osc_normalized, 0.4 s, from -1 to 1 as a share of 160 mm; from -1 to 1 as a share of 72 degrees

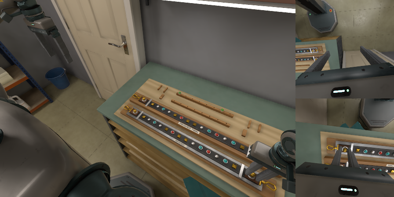R 414 -505 61, 0 0 -100, 11 99 0, 23. L 401 397 334, 0 0 -100, 0 100 0, 128. Base. Camera 118 -285 666, 54 39 -74, 51 -86 -8

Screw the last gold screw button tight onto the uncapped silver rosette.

[-0.003, -0.001, 0.002, 0.001, 0.001, -0.326, 1.00, 0.000, 0.000, 0.000, 0.000, 0.000, 0.000, -1.00, 0.000, 0.000, 0.000]
